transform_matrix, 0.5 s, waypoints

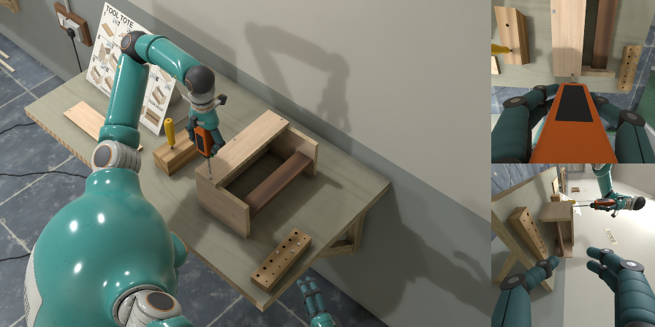R 448 -196 155, -3 100 2, -1 -2 100, 41, tips 0 -30 145, 12 28 147, -12 28 147. L 315 219 309, 0 0 -100, 51 -86 0, 35, tips 0 26 144, 12 -26 146, -12 -26 145. Base. Camera 104 -963 1605, 17 63 -76, 96 -29 -3
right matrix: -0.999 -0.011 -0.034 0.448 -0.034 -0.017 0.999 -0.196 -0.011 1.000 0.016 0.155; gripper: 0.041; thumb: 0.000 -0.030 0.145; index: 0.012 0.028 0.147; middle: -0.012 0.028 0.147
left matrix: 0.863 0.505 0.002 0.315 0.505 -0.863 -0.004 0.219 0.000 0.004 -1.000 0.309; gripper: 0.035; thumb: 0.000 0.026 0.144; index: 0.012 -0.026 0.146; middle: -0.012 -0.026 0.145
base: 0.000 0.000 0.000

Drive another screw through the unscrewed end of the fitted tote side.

right matrix: -0.999 -0.011 -0.034 0.449 -0.034 -0.016 0.999 -0.195 -0.012 1.000 0.016 0.156; thumb: 0.000 -0.030 0.146
left matrix: 0.866 0.500 -0.005 0.315 0.500 -0.866 -0.004 0.220 -0.007 0.001 -1.000 0.294; gripper: 0.020; thumb: 0.000 -0.010 0.127; index: 0.012 0.003 0.136; middle: -0.012 0.004 0.134
